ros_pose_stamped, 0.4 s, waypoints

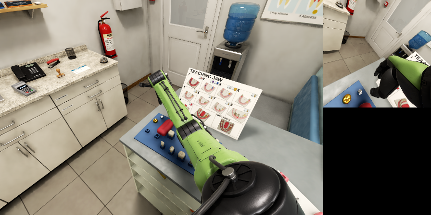R 611 -503 164, -4 -3 -100, 59 -81 0, 36, tips 15 21 124, 23 72 126, 6 72 126, -10 40 66. Base. Head -42 42. Camera 112 -56 704, 55 -50 -67, -67 -74 0
pose: {position: {x: 0.6112, y: -0.5029, z: 0.1642}, orientation: {x: 0.951, y: 0.308, z: -0.023, w: 0.007}}
gripper: {position: 0.0361}
thumb: {thumb_x: 0.0146, thumb_y: 0.0213, thumb_z: 0.1245}
index: {index_x: 0.0233, index_y: 0.0723, index_z: 0.1258}
middle: {middle_x: 0.0064, middle_y: 0.0724, middle_z: 0.1258}
ring: {ring_x: -0.0104, ring_y: 0.0403, ring_z: 0.0659}
base: {forward: 0.0000, left: 0.0000, turn_left: 0.000}
head: {pan: -0.732, tilt: 0.732}

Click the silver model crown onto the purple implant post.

pose: {position: {x: 0.6080, y: -0.5028, z: 0.0662}, orientation: {x: 0.952, y: 0.307, z: -0.011, w: 0.006}}
gripper: {position: 0.0360}
thumb: {thumb_x: 0.0148, thumb_y: 0.0212, thumb_z: 0.1244}
ring: {ring_x: -0.0104, ring_y: 0.0402, ring_z: 0.0660}
base: {forward: 0.0001, left: 0.0000, turn_left: 0.000}
